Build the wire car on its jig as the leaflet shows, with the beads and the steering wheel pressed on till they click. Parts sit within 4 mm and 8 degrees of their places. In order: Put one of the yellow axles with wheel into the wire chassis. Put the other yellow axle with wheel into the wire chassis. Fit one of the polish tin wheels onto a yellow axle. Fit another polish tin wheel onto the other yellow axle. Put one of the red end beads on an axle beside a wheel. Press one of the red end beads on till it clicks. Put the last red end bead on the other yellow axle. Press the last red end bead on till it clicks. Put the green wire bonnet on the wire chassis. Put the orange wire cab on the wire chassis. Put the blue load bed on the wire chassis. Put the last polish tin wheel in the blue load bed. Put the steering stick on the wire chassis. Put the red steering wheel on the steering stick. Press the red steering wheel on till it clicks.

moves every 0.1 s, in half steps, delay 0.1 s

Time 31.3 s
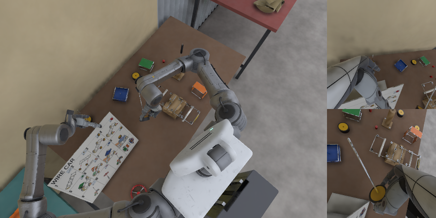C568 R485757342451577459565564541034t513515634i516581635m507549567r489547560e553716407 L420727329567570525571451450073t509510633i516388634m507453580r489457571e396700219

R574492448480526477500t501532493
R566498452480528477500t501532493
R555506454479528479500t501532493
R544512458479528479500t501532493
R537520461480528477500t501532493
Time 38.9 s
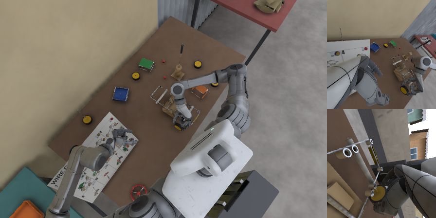C568 R530785341465579450579497439034t513515634i516581635m507549567r489547560e606733396 L472741312583554517543460419037t513486634i516413635m507453581r489456572e406726206

Rt497532492 L590570503526520502500
Rt497532492 L588572506525518504500
Rt497532492 L588570509522514507500
Rt497532493 L590568513518508509500
Rt497532493 L589568518516504512500
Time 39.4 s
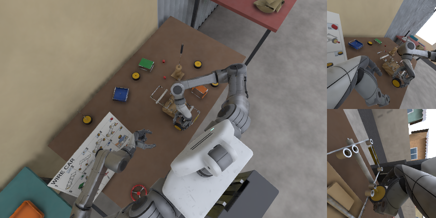C568 R530785341465579450579497439034t513515633i516581635m507549567r489547560e606733396 L494760314583553515530479407039t512487634i516412635m507453580r489457572e417748211

Rt497532493 L589566522515502514500
Rt497532492 L589566525514498515500
Rt497532492 L589566525511496516500
R501498498t497532492 L586564525511496516500e599578518
Rt497532493 L574556521509498514500e589562512
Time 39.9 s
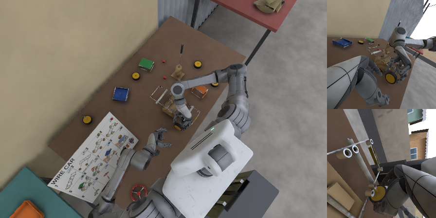C568 R530785341465579450579497439034t513515633i516581635m507549567r489547560e606733396 L514775320578560520531492405039t512487634i516412635m507453580r489457572e433765217

Rt497532493i505468491 L559546518509498512500
Rt497532493 L536528509
Rt497532492
Rt496532493i502469491 L501498498502500501500
Rt497532493
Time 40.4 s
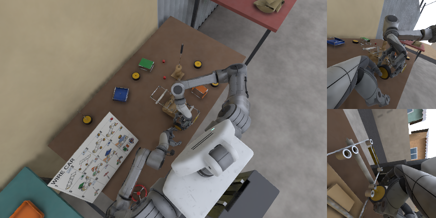C568 R531785341464579450579497439033t513515633i519581636m507549567r489547560e606733396 L526785324573564524532500405039t512487634i516412635m507453580r489457572e448775219

Rt497532493
Rt497532493
R500498497t497532493 L500500497
R498498496t497532493 L498500496
Rt497532493
Rt497532493
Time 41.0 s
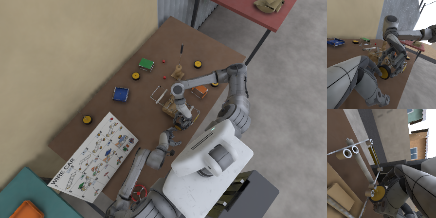C568 R530785341464579450579497439034t513515633i517581635m507549567r489547560e606733396 L526785324573564525532500405039t512487634i516412635m507453580r489457572e448775218

Rt497532493
Rt497532493
Rt498517498i501484497
Rt500501500i500499500
Rt500499500i500501500
hold
Ri501500500
Rt500499500i500501500
Rt499496500i500505500m500500501
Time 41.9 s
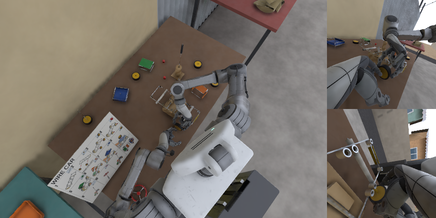C568 R530785341464579450579497439037t512513634i518584636m507549567r489547560e606733396 L526785324573564525532500405039t512487634i516412635m507453580r489457572e448775218

Rt499494500i499509500m500499506r500498505
Rt499493500i499511500r500497507
Rt499496500i499507500m500500506r500497507
Rt500499500m500500506r500499506
Rm500499505
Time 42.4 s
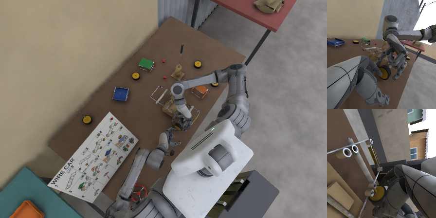C568 R530785341465579450579497439050t511506634i516595636m507548574r489544567e606733396 L526785324573564525532500405039t512487634i516412635m507453580r489457572e448775218

Rm500499504
Rr500500501
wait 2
R503488502
R509468512
R518450513 L506498505
